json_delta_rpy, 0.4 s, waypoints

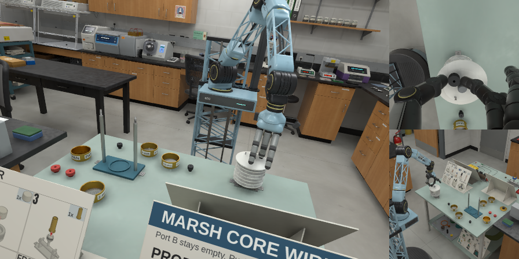R 657 271 170, 0 0 -100, 99 -14 0, 24, tips 0 -25 175, 30 106 171, 0 23 177, -30 107 169. Base. Camera 1526 152 619, -89 -17 -43, -24 96 11

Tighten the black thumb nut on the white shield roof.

{"arm": {"position": {"x": -0.6, "y": 0.9, "z": 0.4}, "rotation": {"roll": -0.1, "pitch": 0.0, "yaw": 45.7}, "grip": 0.15, "thumb": {"thumb_x": 0.0, "thumb_y": 0.4, "thumb_z": -0.2}, "index": {"index_x": 0.0, "index_y": 0.4, "index_z": -0.2}, "middle": {"middle_x": 0.0, "middle_y": -1.1, "middle_z": -0.7}, "ring": {"ring_x": 0.0, "ring_y": 0.4, "ring_z": -0.3}}, "base": {"forward": -0.5, "left": 0.0, "turn_left": 0.0}}
